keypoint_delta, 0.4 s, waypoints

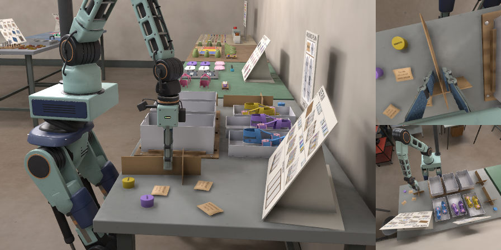R -57 484 1223, -1 100 0, 0 0 100, 25. Base. Camera 524, 0 29 96, 100 0 0

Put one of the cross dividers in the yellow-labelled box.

R500500501500500524499500475
